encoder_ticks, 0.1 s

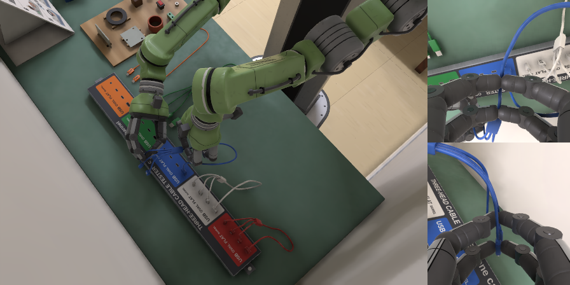R joints 3 -15 44 57 76 -44 7, 656 -91 89, 80 51 -32, 60 -72 36, 0, tips 19 -4 148, 18 6 149, -18 8 146, -18 -11 146. L joints -21 11 54 46 135 129 36, 582 2 144, 13 -8 -99, 49 87 0, 0, tips 18 9 131, 18 -5 132, -18 -7 132, -18 7 132. Torso joints 732. Base. Camera 829 185 980, -32 -17 -93, -61 79 6
2085,1879,2552,2692,2915,1548,2132,0,19,-4,148,18,6,149,-18,8,146,-18,-11,146,1813,2176,2664,2572,3589,3510,2455,0,18,9,131,18,-5,132,-18,-7,132,-18,7,132,732,0,0,2048

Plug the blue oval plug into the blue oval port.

2085,1879,2552,2692,2915,1548,2132,0,19,39,108,18,-49,84,-18,-47,88,-18,43,91,1813,2175,2664,2572,3589,3510,2455,0,18,1,126,18,6,124,-18,4,124,-18,-5,125,732,0,0,2048
